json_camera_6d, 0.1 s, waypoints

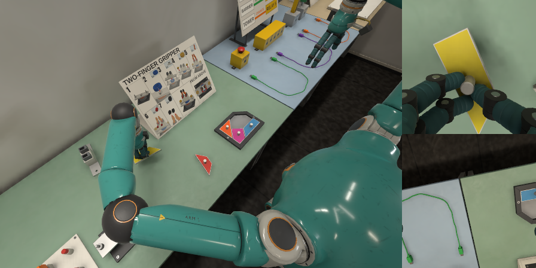R 443 -289 691, 2 54 84, -78 54 -33, 126, tips 0 -75 146, 12 74 147, -12 74 147. L -226 70 770, 1 55 84, -5 -83 55, 0, tips 0 10 145, 12 -12 147, -12 -3 144. Base. Camera 768, -2 -54 -84
{"right": {"position": [0.443, -0.289, 0.691], "rotation": [0.627, 0.646, -0.435, -0.779, 0.536, -0.326], "gripper": 0.126, "thumb": [0.000, -0.075, 0.146], "index": [0.012, 0.074, 0.147], "middle": [-0.012, 0.074, 0.147]}, "left": {"position": [-0.226, 0.070, 0.770], "rotation": [-0.998, 0.053, -0.018, -0.054, -0.834, 0.549], "gripper": 0.000, "thumb": [0.000, 0.010, 0.145], "index": [0.012, -0.012, 0.147], "middle": [-0.012, -0.003, 0.144]}, "base": [0.000, 0.000, 0.000]}

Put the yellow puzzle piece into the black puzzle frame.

{"right": {"position": [0.444, -0.290, 0.692], "rotation": [0.627, 0.646, -0.435, -0.779, 0.536, -0.326], "gripper": 0.126, "thumb": [0.000, -0.075, 0.146], "index": [0.012, 0.074, 0.147], "middle": [-0.012, 0.074, 0.147]}, "left": {"position": [-0.174, 0.046, 0.777], "rotation": [-0.955, -0.242, 0.171, 0.296, -0.802, 0.519], "gripper": 0.000, "thumb": [0.000, 0.008, 0.144], "index": [0.012, -0.003, 0.144], "middle": [-0.012, -0.004, 0.145]}, "base": [0.000, 0.000, 0.000]}
